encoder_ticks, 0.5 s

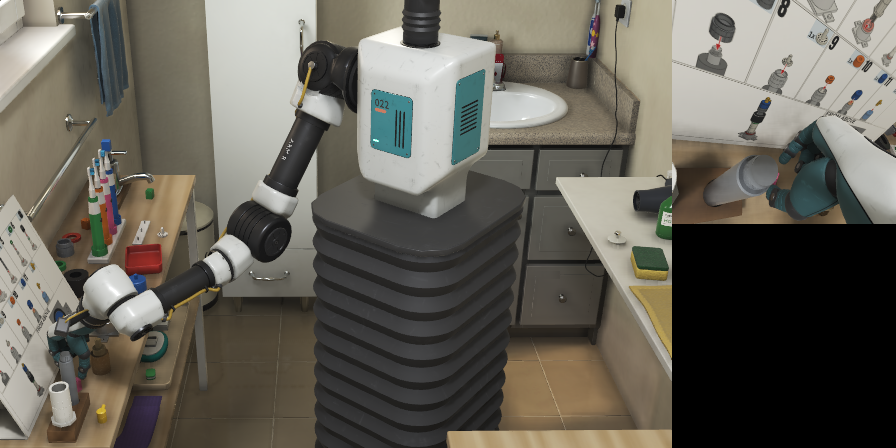R joints 23 9 61 -28 -77 81, 497 -413 51, 0 0 -100, 18 -98 0, 16, tips 15 25 125, 15 69 126, 6 43 75, -10 40 66, -21 39 60. Torso joints 426. Base. Camera 1263 836 1040, -70 -56 -44, -63 78 0
2310,2152,2746,1725,1175,2972,16,15,25,125,15,69,126,6,43,75,-10,40,66,-21,39,60,426,0,0,2048

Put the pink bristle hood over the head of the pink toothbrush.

2322,2147,2668,1711,1231,3011,16,15,25,124,15,69,125,6,43,75,-10,41,66,-21,39,60,426,0,0,2048
